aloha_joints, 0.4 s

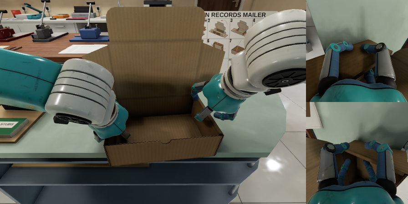R joints 54 41 -73 115 -155 79 127, 467 -131 822, 58 7 -81, -64 66 -40, 51, tips 0 -32 123, 33 0 123, 0 32 123, -33 0 123. L joints 58 32 -86 108 -156 83 147, 441 107 769, 55 4 -83, 52 77 38, 24, tips 0 22 121, 22 0 121, 0 -15 120, -5 0 120. Torso joints 440. Base. Head 1 35. Camera 163 2 1049, 81 2 -58, 3 -100 0
[1.020, 0.561, -1.497, 1.885, -2.717, 1.445, 2.574, 0.19, 0.000, 0.022, 0.121, 0.022, 0.000, 0.121, 0.000, -0.015, 0.120, -0.005, 0.000, 0.120, 0.936, 0.716, -1.269, 2.008, -2.697, 1.379, 2.217, 0.40, 0.000, -0.032, 0.123, 0.033, 0.000, 0.123, 0.000, 0.032, 0.123, -0.033, 0.000, 0.123, 0.440, 0.000, 0.000, 0.000, 0.025, 0.619]

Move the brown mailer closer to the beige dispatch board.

[0.999, 0.544, -1.528, 1.860, -2.790, 1.446, 2.605, 0.17, 0.000, 0.020, 0.121, 0.021, 0.000, 0.121, 0.000, -0.015, 0.120, 0.000, 0.000, 0.118, 0.908, 0.691, -1.317, 1.942, -2.755, 1.322, 2.235, 0.40, 0.000, -0.032, 0.123, 0.033, 0.000, 0.123, 0.000, 0.032, 0.123, -0.032, 0.000, 0.123, 0.440, 0.000, 0.000, 0.000, 0.025, 0.619]
